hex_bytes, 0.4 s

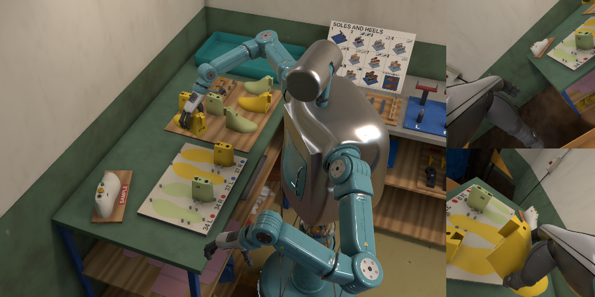R -161 1272 1559, -1 100 0, -71 -1 -70, 66, tips 14 5 125, 21 83 126, 4 87 125. L -12 1147 790, 0 100 0, 96 0 -29, 96, tips 15 12 123, 21 -106 124, 4 -106 125. Base. Camera 2246, -2 67 74, 100 3 0

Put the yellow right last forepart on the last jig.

9CA8478348037F146E77E800800800800800800800800800800800800800800800000800800800800800800800800800800800800
